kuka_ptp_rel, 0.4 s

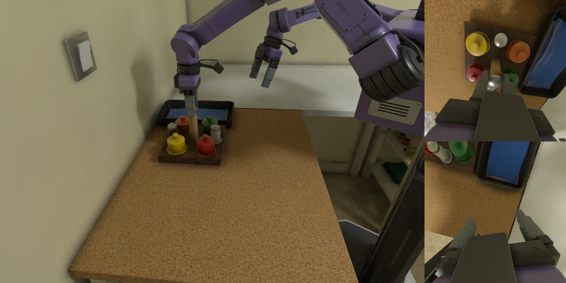R joints 103 19 82 96 -61 -81 43, 494 58 164, 17 26 -95, 84 -55 0, 92. L joints 136 -3 -23 84 39 -66 23, 558 367 144, 0 0 -100, 53 -85 0, 31. Torso joints 727. Base. Camera 8 932 532, 54 -64 -55, -78 -63 -3

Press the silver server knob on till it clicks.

R: PTP_REL {A1 0.04, A2 0.13, A3 0.01, A4 0.19, A5 -0.03, A6 0.03, A7 0.06}
L: PTP_REL {A1 0.52, A2 -0.09, A3 -0.05, A4 0.06, A5 -0.02, A6 -0.56, A7 0.30}
L: GRIP(28.1)
